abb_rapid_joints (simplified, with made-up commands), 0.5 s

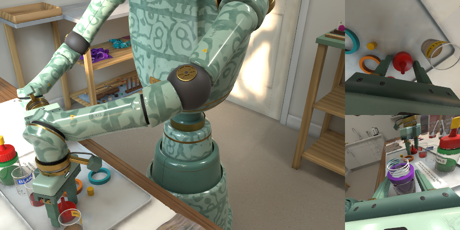R joints 24 36 -41 81 141 -60 98, 452 -102 50, 18 96 -22, 98 -18 0, 66. L joints 68 14 -77 54 93 -94 7, 569 134 19, 0 0 -100, 87 49 0, 61. Torso joints 357. Base. Camera 807 701 588, -62 -60 -50, -69 72 0
T_ROB_R: MoveAbsJ [24.4,35.5,-41.1,81.0,140.9,-59.9,98.2], v10, fine, tool0;
T_ROB_R: g_MoveTo 66.1;
T_ROB_L: MoveAbsJ [68.3,14.2,-76.8,54.0,93.2,-94.5,7.0], v10, fine, tool0;
T_ROB_L: g_MoveTo 60.6;
Set_torso [357.0];
Set_base [0.0,0.0,0.0];

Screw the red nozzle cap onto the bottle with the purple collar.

T_ROB_R: MoveAbsJ [24.6,35.6,-41.1,81.0,140.8,-59.9,98.3], v10, fine, tool0;
T_ROB_R: g_MoveTo 56.1;
T_ROB_L: MoveAbsJ [68.3,14.4,-76.8,54.3,93.3,-94.6,7.1], v10, fine, tool0;
T_ROB_L: g_MoveTo 42.6;
Set_base [0.0,0.1,0.0];
